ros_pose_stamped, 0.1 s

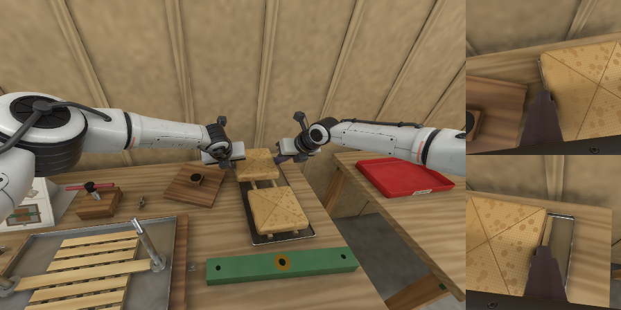R 712 -167 832, 50 28 -82, 24 -96 -18, 0. L 691 7 831, 55 -15 -82, 0 -98 18, 0. Base. Head 0 38. Camera 158 0 1297, 79 0 -62, 0 -100 0
right_pose: {position: {x: 0.7125, y: -0.1674, z: 0.8323}, orientation: {x: -0.950, y: -0.090, z: -0.275, w: 0.119}}
right_gripper: {position: 0.0000}
left_pose: {position: {x: 0.6907, y: 0.0066, z: 0.8306}, orientation: {x: 0.954, y: 0.028, z: 0.286, w: 0.088}}
left_gripper: {position: 0.0000}
base: {forward: 0.0000, left: 0.0000, turn_left: 0.000}
head: {pan: 0.002, tilt: 0.663}

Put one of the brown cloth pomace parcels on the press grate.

right_pose: {position: {x: 0.6803, y: -0.1236, z: 0.8602}, orientation: {x: -0.949, y: -0.078, z: -0.277, w: 0.129}}
left_pose: {position: {x: 0.6647, y: 0.0320, z: 0.8595}, orientation: {x: 0.952, y: 0.009, z: 0.288, w: 0.103}}
base: {forward: -0.0001, left: 0.0000, turn_left: 0.000}
